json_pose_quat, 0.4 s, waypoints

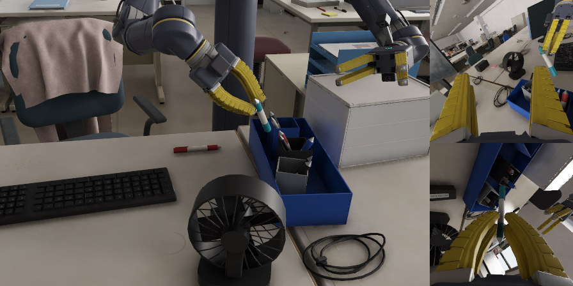R 706 42 232, 2 74 -67, -52 58 62, 10. L 684 280 302, 79 -61 -7, -60 -75 -27, 110. Camera 1582 -21 614, -88 -2 -48, -4 100 2
{"right": {"position": [0.706, 0.042, 0.232], "rotation": [0.121, -0.245, 0.881, 0.387], "gripper": 0.010}, "left": {"position": [0.684, 0.280, 0.302], "rotation": [0.130, 0.655, -0.326, 0.669], "gripper": 0.110}}

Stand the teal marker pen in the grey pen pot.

{"right": {"position": [0.723, 0.077, 0.235], "rotation": [0.253, -0.468, 0.783, 0.322], "gripper": 0.000}}
